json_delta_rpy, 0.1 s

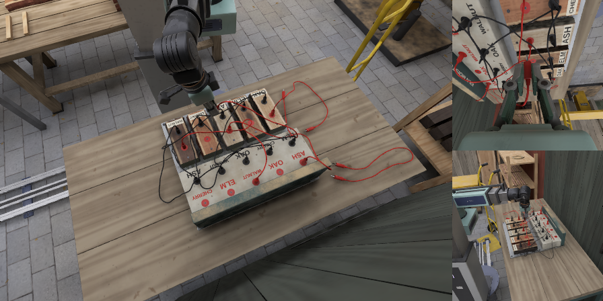R 21 -519 1046, 26 4 -96, -15 99 0, 11. Base. Camera 14 -905 1606, 5 41 -91, 99 -13 -1

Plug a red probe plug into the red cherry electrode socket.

{"arm": {"position": {"x": -7.0, "y": -1.4, "z": -20.0}, "rotation": {"roll": 0.7, "pitch": -3.9, "yaw": -0.6}, "grip": 0.00}}
